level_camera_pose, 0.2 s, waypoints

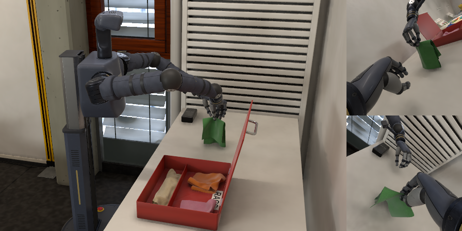R 216 787 1915, 3 99 10, 29 -11 95, 0, tips 13 38 124, 18 52 126, 4 52 125, -13 47 122, -28 49 110. L 221 841 2103, 22 81 -55, -47 58 67, 19, tips 15 -30 124, 21 -63 126, 4 -63 125, -13 -64 122, -28 -66 109. Base. Camera 1747, 0 38 93, 100 0 0
R554697729503599510529489595000t500500500i500500500m500500500r500500500l500500500 L555710776522581445453558567019t500500500i500500500m500500500r500500500l500500500 B500500500

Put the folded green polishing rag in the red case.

R554697729503599510528490596000t505526489i502484493m501493496 L555710776523581446453558566019m500499500r500501499
